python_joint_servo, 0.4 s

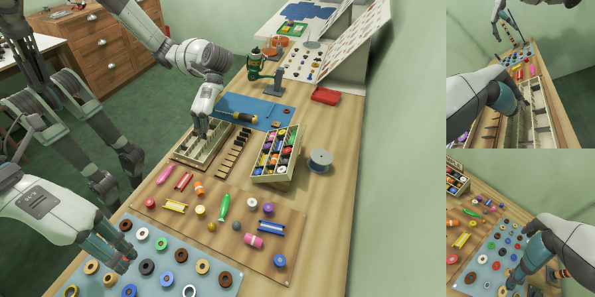R joints 26 34 3 129 30 -93 19, 583 -333 171, 0 0 -100, 100 0 0, 119, tips 21 -14 152, 30 130 154, 6 130 155. L joints 29 32 -17 116 68 -78 -43, 532 113 52, 0 -16 -99, -26 95 -15, 0, tips 21 -49 153, 25 -66 155, 9 -55 79. Torso joints 494. Base. Camera 876 -366 582, -33 60 -73, 89 45 -3
right.servo_j([0.453, 0.600, 0.044, 2.257, 0.527, -1.619, 0.339])
right.gripper.move(0.119)
right.move_thumb(0.021, -0.014, 0.152)
right.move_index(0.030, 0.130, 0.154)
right.move_middle(0.006, 0.130, 0.155)
left.servo_j([0.498, 0.551, -0.303, 2.023, 1.185, -1.358, -0.749])
left.gripper.move(0.000)
left.move_thumb(0.021, -0.049, 0.153)
left.move_index(0.025, -0.066, 0.155)
left.move_middle(0.009, -0.055, 0.079)
torso.move(0.494)
base.move(0.000, 0.000, 0.000)

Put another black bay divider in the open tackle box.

right.servo_j([0.455, 0.600, 0.044, 2.256, 0.527, -1.620, 0.339])
left.servo_j([0.486, 0.547, -0.312, 1.999, 1.177, -1.337, -0.776])
left.move_thumb(0.025, -0.074, 0.143)
left.move_index(0.030, -0.040, 0.143)
